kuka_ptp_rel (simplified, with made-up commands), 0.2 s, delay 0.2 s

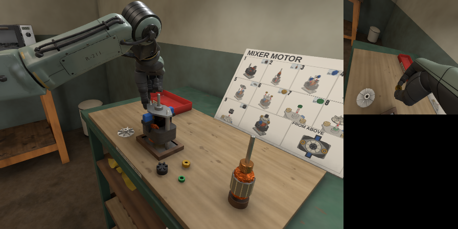R joints -12 23 88 30 -89 -51, 620 229 116, -1 -1 -100, 37 93 -1, 4, tips 20 40 148, 22 72 150, 8 54 76, -13 52 67. Torso joints 726. Camera 524 -346 350, 27 86 -43, 96 -29 2

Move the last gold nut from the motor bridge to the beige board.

PTP_REL {A1 -0.64, A2 -0.86, A3 -2.80, A4 -1.10, A5 4.45, A6 0.93}
GRIP(0.0)
